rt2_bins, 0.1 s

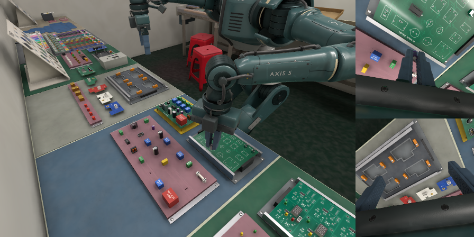R 485 -22 205, 0 0 -100, 0 100 0, 110. L 392 451 71, 2 2 -100, -66 75 0, 9. Base. Camera 572 768 454, -20 -75 -63, -96 29 -4

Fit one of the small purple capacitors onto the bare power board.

0 128 128 128 128 128 128 0 116 128 127 127 128 109 244 128 128 128
